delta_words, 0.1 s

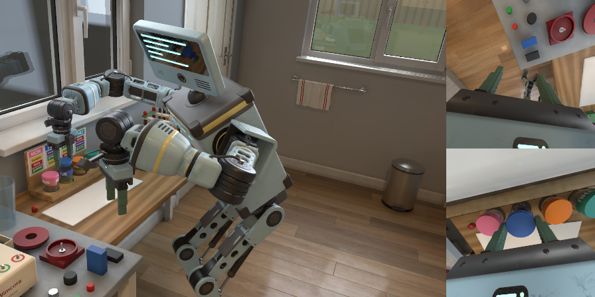R -564 712 1436, 0 100 0, 36 0 93, 57. L -228 558 905, 0 100 -1, -56 1 83, 70. Base. Camera 832, 3 39 92, 100 -9 0

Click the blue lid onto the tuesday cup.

R down 13 away 1 close 7 L right 0 B500500500
